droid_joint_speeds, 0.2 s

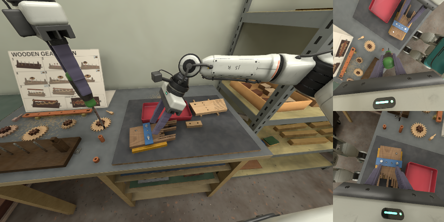R joints 103 38 -99 101 -65 63 -33, 457 -41 86, -1 47 -88, 100 1 -1, 51. L joints 126 26 -97 77 120 -106 -2, 470 144 275, 0 0 -100, -82 -58 0, 31. Torso joints 308. Base. Camera 152 -20 426, 74 -17 -65, -23 -97 0

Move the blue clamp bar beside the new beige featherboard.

[0.40, -0.87, -0.22, -0.37, -0.17, 0.59, 0.57, 0.37, 0.20, 0.51, -0.20, 0.27, 0.03, -0.06, -0.28, 1.00, -0.003, 0.000, 0.000, 0.00]
